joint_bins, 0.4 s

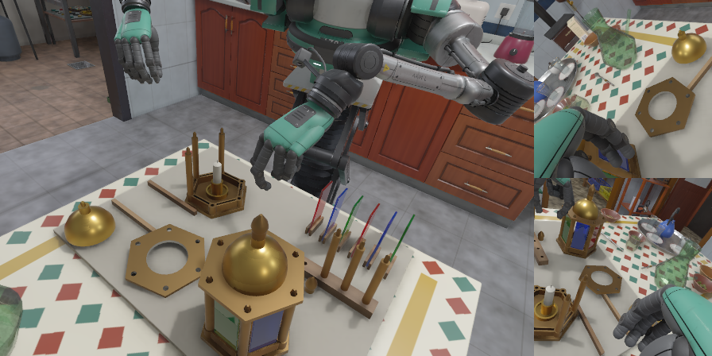R joints 41 100 -34 116 118 -46 -10, 453 -312 245, -2 27 -96, 89 44 10, 30, tips 15 24 124, 21 69 126, 4 69 125, -12 70 122, -28 72 109. L joints 81 36 -69 94 62 -65 25, 594 54 192, 2 -3 -100, -86 52 -3, 33, tips 15 -22 124, 24 -71 126, 6 -70 125, -10 -40 66, -22 -39 60. Torso joints 228. Base. Camera 1015 194 515, -75 -28 -60, -41 91 10

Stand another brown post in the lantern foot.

128 128 128 128 128 128 128 79 128 128 128 128 128 128 128 128 128 128 128 128 128 128 128 122 163 135 119 159 141 82 88 128 128 128 128 128 128 128 128 128 128 128 128 128 128 128 128 128 128 128
